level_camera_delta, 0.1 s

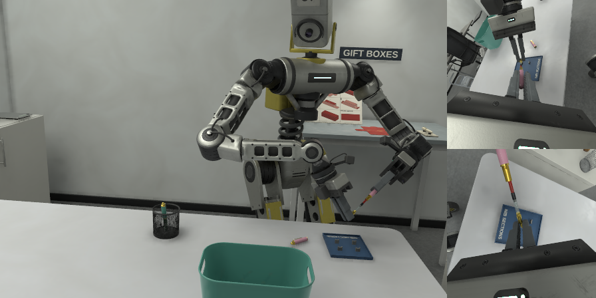R 363 441 1024, 52 84 -18, 32 -38 -87, 7. L 461 379 1086, -73 50 -46, -1 67 75, 10. Base. Camera 528, 1 25 97, 100 -3 0

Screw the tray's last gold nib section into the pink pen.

R504498502500500500493 L500500500500500500490 B500500500
